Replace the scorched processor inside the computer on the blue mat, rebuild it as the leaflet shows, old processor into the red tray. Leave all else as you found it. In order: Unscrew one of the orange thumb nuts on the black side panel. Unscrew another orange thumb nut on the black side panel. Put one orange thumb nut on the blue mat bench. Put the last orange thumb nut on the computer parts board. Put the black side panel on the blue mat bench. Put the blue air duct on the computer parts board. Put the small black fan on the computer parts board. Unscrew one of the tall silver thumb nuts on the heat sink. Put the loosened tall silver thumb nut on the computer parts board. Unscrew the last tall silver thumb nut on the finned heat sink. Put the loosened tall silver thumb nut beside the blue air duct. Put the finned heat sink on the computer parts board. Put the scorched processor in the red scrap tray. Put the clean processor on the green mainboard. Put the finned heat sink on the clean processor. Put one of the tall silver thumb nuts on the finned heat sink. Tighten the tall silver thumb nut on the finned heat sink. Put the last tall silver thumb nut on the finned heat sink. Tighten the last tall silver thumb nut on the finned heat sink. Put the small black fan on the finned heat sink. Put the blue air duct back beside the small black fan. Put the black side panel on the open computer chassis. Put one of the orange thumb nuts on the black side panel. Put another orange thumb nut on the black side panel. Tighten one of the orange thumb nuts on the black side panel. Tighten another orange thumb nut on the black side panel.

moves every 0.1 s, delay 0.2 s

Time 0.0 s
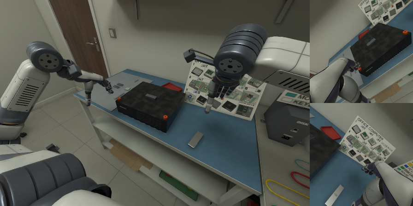C538 R552566339500600500554500584096t515488623i521606624m504606625r487607622l472604602e604531267 L439576360500600500446500416096t515512623i521394624m504394625r487393622l472396602e380582299 E533538

hold
R500497500 L500497500
R500490500e500491500 L500490500e500491500
R500483500e500482500 L500483500e500482500
R500480500e500479500 L500480500e500479498
R500486499e500484500 L500486499e500485499
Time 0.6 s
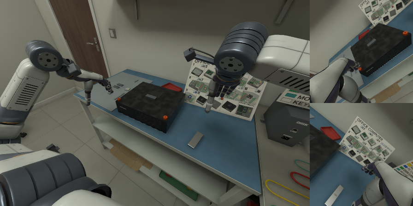C538 R552565339500600500554500584096t515488623i521606624m504606625r487607622l472604602e604532267 L439575360500600500446500416096t515512623i521394624m504394625r487393622l472396602e380583299 E533538

R500493500
hold
L500500501
hold
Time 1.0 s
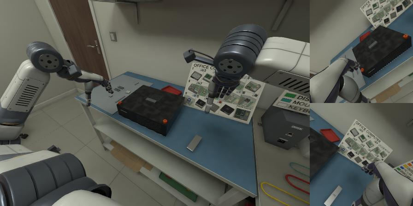C538 R552566339500600500554500584096t515488623i521606624m504606625r487607622l472604602e604531267 L439576360500600500446500416096t515512623i521394624m504394625r487393622l472396602e380582299 E533538

hold
hold
E488504
E462513
E430524
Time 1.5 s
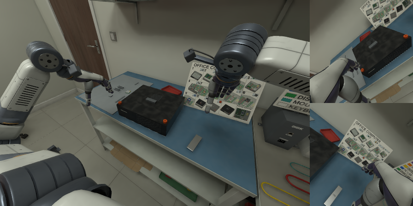C538 R552566339500600500554500584096t515488623i521606624m504606625r487607622l472604602e604530267 L439576360500600500446500416096t515512623i521394624m504394625r487393622l472396602e380582299 E533538

E406533
E401534
E419528
E450517
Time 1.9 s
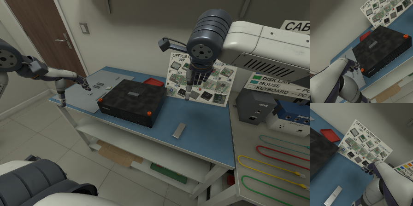C543 R528565348500600500535500594096t515488623i521606624m504606625r487607622l472604602e595529289 L413574344500600500465500406096t515512623i521394624m504394625r487393622l472396602e369581272 E520542

hold
hold
hold
hold
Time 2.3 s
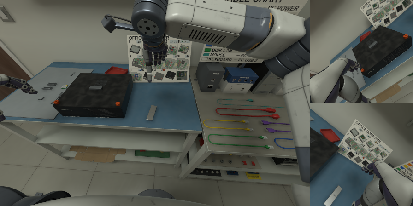C548 R496563352500600500508500600096t515488623i521606624m504606625r487607622l472604602e576528314 L387573317500600500492500400096t515512623i521394624m504394625r487393622l472396602e363579235 E505548

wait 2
B500502500
B500508500
B500518500
B499529499
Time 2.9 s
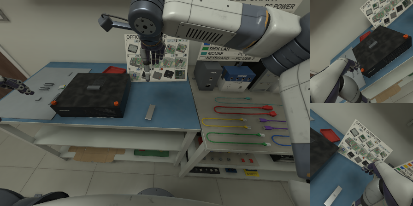C548 R495563352500600500507500600096t515488623i521606624m504606625r487607622l472604602e575528314 L386573316500600500493500400096t515512623i521394624m504394625r487393622l472396602e363579234 E504548

B499539499
B499549499
B498556499
B498563499
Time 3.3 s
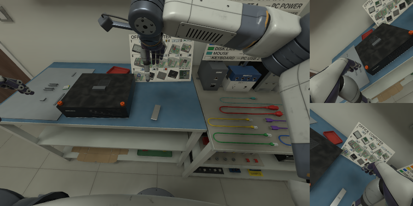C548 R495563352500600500507500600096t515488623i521606624m504606625r487607622l472604602e575528314 L386573316500600500493500400096t515512623i521394624m504394625r487393622l472396602e363579234 E504548

B499567499
B498571499
B498571499
B498570499
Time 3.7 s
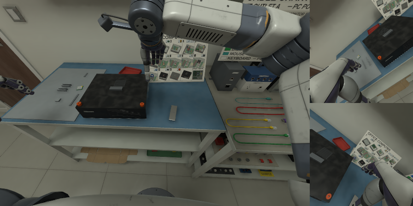C548 R495563352500600500507500600096t515488623i521606624m504606625r487607622l472604602e575528315 L386573316500600500493500400096t515512623i521394624m504394625r487393622l472396602e363579234 E504548

B498568499
B498565499
B498559499
B498551499
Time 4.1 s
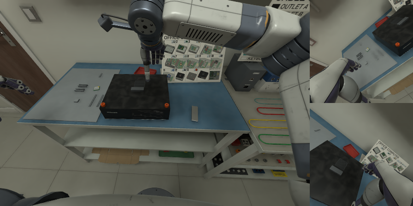C548 R495563352500600500507500600096t515488623i521606624m504606625r487607622l472604602e575528314 L386573316500600500493500400096t515512623i521394624m504394625r487393622l472396602e363579234 E504548

B499542499
B499533499
B499523500
B500512500
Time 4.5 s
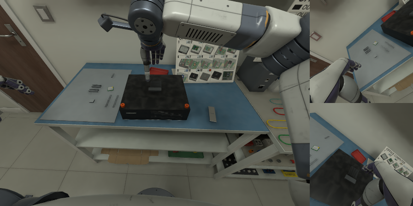C548 R495563352500600500507500600096t515488623i521606624m504606625r487607622l472604602e576528314 L386573316500600500493500400096t515512623i521394624m504394625r487393622l472396602e364579234 E504548

hold
hold
hold
hold
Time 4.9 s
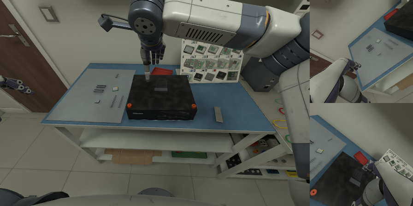C548 R495563352500600500507500600096t515488623i521606624m504606625r487607622l472604602e576528314 L386573316500600500493500400096t515512623i521394624m504394625r487393622l472396602e364579234 E504548

hold
hold
hold
hold
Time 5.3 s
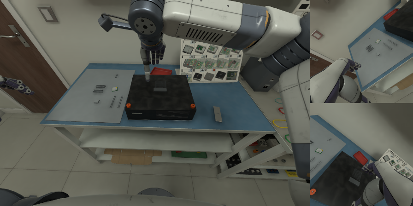C548 R495563352500600500507500600096t515488623i521606624m504606625r487607622l472604602e575528314 L386573316500600500493500400096t515512623i521394624m504394625r487393622l472396602e364579234 E504548

hold
hold
hold
Lr500502501
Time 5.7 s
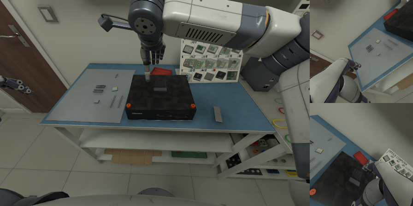C548 R495563352500600500507500600096t515488623i521606624m504606625r487607622l472604602e575528314 L386573316500600500493500400096t515512623i521394624m504394625r487393622l472396602e363579234 E504548

Li501500500m501500500r500525500l501510505
Li502500500m502500500r501555484l504540505
Lr502560458l507562484
Li502500500r502540446l506553457
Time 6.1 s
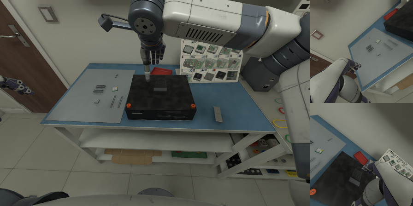C548 R495563352500600500507500600096t515488623i521606624m504606625r487607622l472604602e575528314 L386573316500600500493500400096t515512623i522394624m504394625r487408623l472401605e363579234 E504548

Ll503526455
Ll500503472
Lr501500495l500500493
Ll501500498
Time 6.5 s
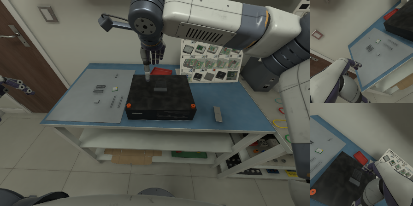C548 R495563352500600500507500600096t515488623i521606624m504606625r487607622l472604602e575528314 L386573316500600500493500400096t515512623i524395624m506394625r490460569l479462566e363579234 E504548

Rr500498500 Ll501500498
Ri501500500m501500500r500475500l501490505
Ri502500500m502500500r501445484l504460505
Rr502440459l507438484
Ri502500500r503460446l506447457
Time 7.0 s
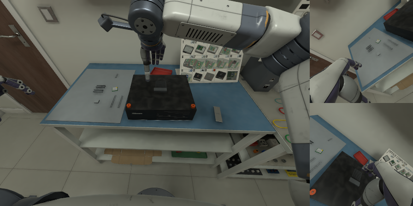C548 R495563352500600500507500600096t515488623i522605624m504606625r487592622l472599605e575528314 L386573316500600500493500400096t515512623i524395624m506394625r491460566l479461560e363579234 E504548

Rr501486461l503474455
Rr501499483l500497472
Rr500500495l500500493
Rl501500498
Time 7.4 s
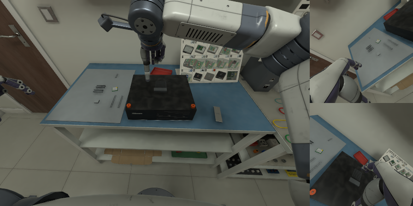C548 R495563352500600500507500600096t515488623i524605624m506606625r490540569l479538566e575528314 L386573316500600500493500400096t515512623i524395624m506394625r491460566l479461560e363579234 E504548

Rr500500499l501500498
L502501501500501500500
L504503502500503499500
L506504503499505499500e500503505
L507505504499506499500e501505508
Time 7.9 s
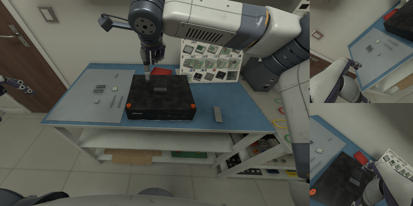C548 R495563352500600500507500600096t515488623i524605624m506606625r490540566l479539560e575528314 L386573316500600500492500400096t515512623i524395624m506394625r491460566l479461560e363579234 E504548

L509506506499508499500e501505510
L511507507499510498500e501505510
L513507507499511497500e501506511
L514507508499512497500e501506513
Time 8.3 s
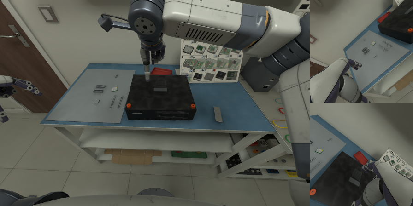C548 R495563352500600500507500600096t515488623i524605624m506606625r490540566l479539560e575528314 L390575318502600499483499401096t515512623i524395624m506394625r491460566l479461560e364581237 E504548

L516508509499513498500e501504514
L519509510499515498500e502505517
L521508510499517498500e502505518
L522507510500518497500e503506520
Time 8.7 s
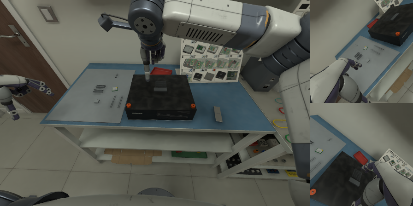C548 R495563352500600500507500600096t515488623i524605624m506606625r490540566l479539560e575528314 L396578321504600496466498406096t515512623i524395624m506394625r491460566l479461560e364583242 E504548

L524506510500518498500e502504520
L525506510500519498500e502502521
L526505510500520498500e502500522
L526505510501521498500e503500523
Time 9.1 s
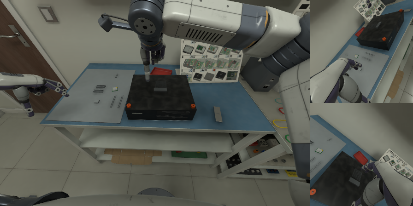C548 R495563352500600500507500600096t515488623i524605624m506606625r490540566l479539560e575528314 L405581325506600494444498417096t515512623i524395624m506394625r491460566l479461560e365585249 E504548

L526503510502521499500e503499523
L526503509502521499500e504497524
L526502508502521499500e504495524
L525502507501520499500e503493522
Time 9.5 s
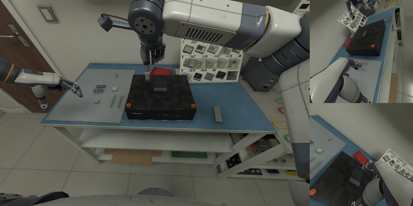C548 R495563352500600500507500600096t515488623i524605624m506606625r490540566l479539560e575528314 L415583329506600494423500436096t515512623i524395624m506394625r491460566l479461560e365584258 E504548

L524501506502520499500e503491521
L522500505502519499500e503489520
L521500505502519500500e502488518
L518500504502518500500e503486518
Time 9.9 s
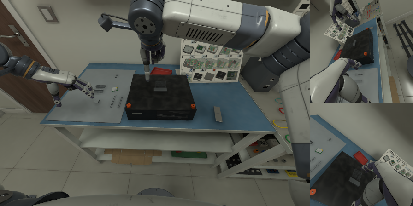C548 R495563352500600500507500600096t515488623i524605624m506606625r490540566l479539560e575528314 L425583331505600494408502460096t515512623i524395624m506394625r491460566l479461560e367581267 E504548

L516500504502517500500e503485517
L514500504502516500500e502486514
L512500503502515501500e501483512
L510499503501514501500e501483511
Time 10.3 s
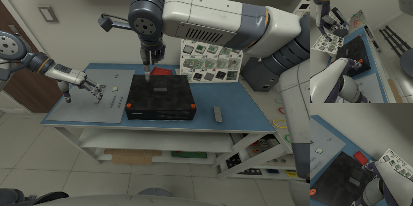C548 R495563352500600500507500600096t515488623i524605624m506606625r490540566l479539560e575528314 L432583333503600496401502484096t515512623i524395624m506394625r491460566l479461560e368576274 E504548

L508499502501512500500e501483509
L507500502501511500500e501484508
L505500502501510500500e500486505
L503500502501509501500e501485506
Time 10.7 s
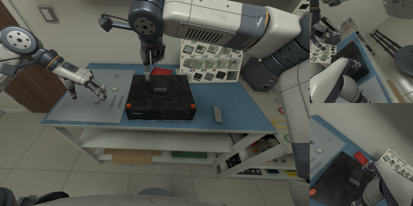C548 R495563352500600500507500600096t515488623i524605624m506606625r490540566l479539560e575528314 L435583334501600497400501503096t515512623i524395624m506394625r491460566l479461560e368569279 E504548

L502499502501508500500e501486505
L502499502501507500500e500487503
L501499501501505500500e500488502
L500500501501504500500
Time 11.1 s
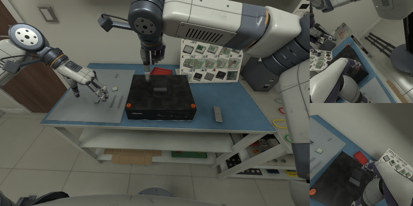C548 R495563352500600500507500600096t515488623i524605624m506606625r490540566l479539560e575528314 L437583335500600498401501515096t515512623i524395624m506394625r491460566l479461560e369563282 E504548

L499500501501504500500e500492501
L500500501501504500500e500491501
L500499501e501492502
L500500500500502500500e501497502
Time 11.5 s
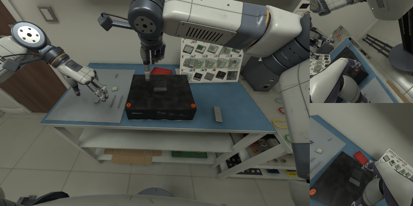C548 R495563352500600500507500600096t515488623i524605624m506606625r490540566l479539560e575528314 L437583336500600500402500521096t515512623i524395624m506394625r491460566l479461560e369560282 E504548

Le500499500
hold
hold
hold
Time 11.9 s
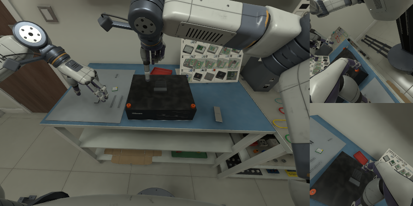C548 R495563352500600500507500600096t515488623i524605624m506606625r490540566l479539560e575528314 L437583336500600500403500523096t515512623i524395624m506394625r491460566l479461560e369558282 E504548

hold
R510506498500506500500t500510501i500486501m500489500 L506502502500508500500t500490501i500514501m500511500
R519512496500513500500t500512501i500485501m500488500 L512505503500517500500t500488501i500515501m500512500
R526516496500517500500t500513501i500487500m500488500 L517506504500522500500t500487501i500513500m500512500
R526516496500517500500t500512500i500489500m500488500e511498496 L517506504500523500500t500488500i500511500m500512500
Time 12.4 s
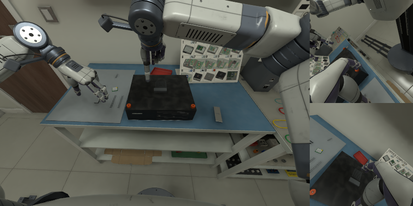C548 R496564352500600500509500600096t515490624i524602625m506604625r490540566l479539560e576528314 L437583336500600500403500526096t515510624i524398625m506396625r491460566l479461560e370558283 E504548

R526516495500517500500t500513500i500488500m500488500e512491493 L516506504500523500500t500487500i500512500m500512500
R525515494500516499500t500512500i500488500m500488500e510485491 L515506503500523500500t500488500i500512500m500512500
R525515494500516499500t500512500i500488500m500488500e509486491 L516506503500522501500t500488500i500512500m500512500
R525516495500517500500t500511500i500489500m500488500e509491493 L516507504500522501500t500489500i500511500m500512500e521500524
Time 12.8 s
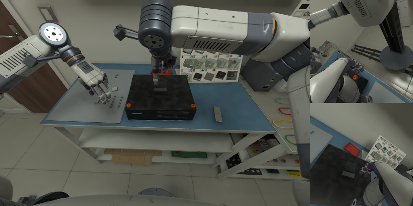C548 R506570350500600500532500595064t515506624i524584626m506587625r490540566l479539560e580527313 L444585337500600500416500554064t515494624i524416626m506413625r491460566l479461560e376560294 E504548

R525516496499517500500t500510500i500495500m500489500e508493494 L516507504500522500500t500490500i500505500m500511500
R526516495499517500500t500508500i500496500m501495500e507491493 L516506504500523500500t500492500i500504500m500505500
R525515495500516500500t500503500m501496500e506488492 L516506503500523500500t500497500m500504500e522495521
R525515495500516500500t500499500m500499500e506489492 L516506503500523500500t500501500m500501500e521487519
